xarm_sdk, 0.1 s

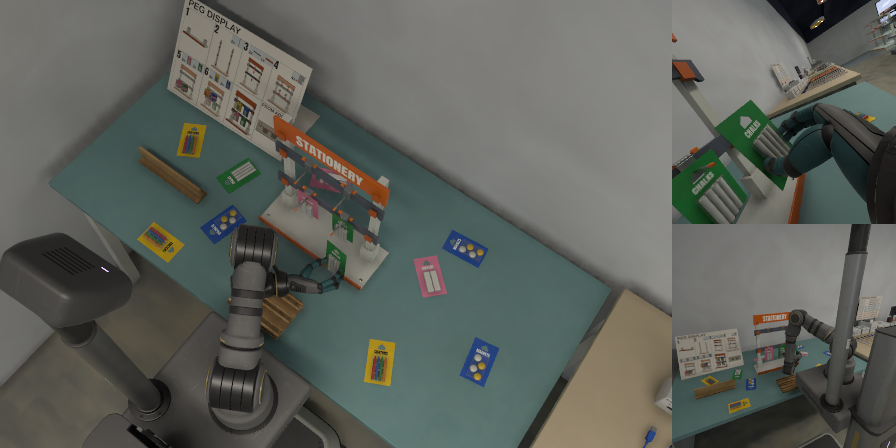R 440 44 891, 97 -17 -19, -14 -98 13, 35, tips 13 15 104, 20 62 105, 6 62 105. Base. Camera -96 -290 2453, 37 23 -90, 59 -80 4
arm.set_servo_cartesian([439.8, 43.9, 891.3, 147.1, -76.6, 23.9])
arm.set_gripper_position(366)
arm.move_thumb(12.6, 15.1, 104.3)
arm.move_index(19.9, 62.5, 105.5)
arm.move_middle(5.7, 62.4, 105.0)
base.move(0.0, 0.0, 0.0)

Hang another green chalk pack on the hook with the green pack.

arm.set_servo_cartesian([458.6, 85.1, 874.4, 149.2, -88.7, 29.4])
arm.set_gripper_position(211)
arm.move_thumb(13.5, 28.2, 101.7)
arm.move_index(19.2, 55.7, 104.5)
arm.move_middle(5.5, 55.6, 103.4)
base.move(-0.1, 0.1, 0.0)
